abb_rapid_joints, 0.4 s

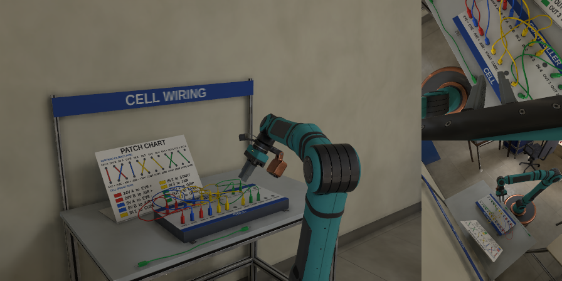R joints 30 -22 118 31 87 78, 434 -81 187, 23 47 -85, 93 -36 5, 23. Camera -681 878 694, 79 -57 -24, -59 -81 -2
MoveAbsJ [29.8,-21.9,117.7,31.3,86.9,78.1], vmax, fine, tool0;
g_MoveTo 22.8;

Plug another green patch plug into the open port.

MoveAbsJ [15.1,-20.7,113.0,21.1,94.6,62.7], vmax, fine, tool0;
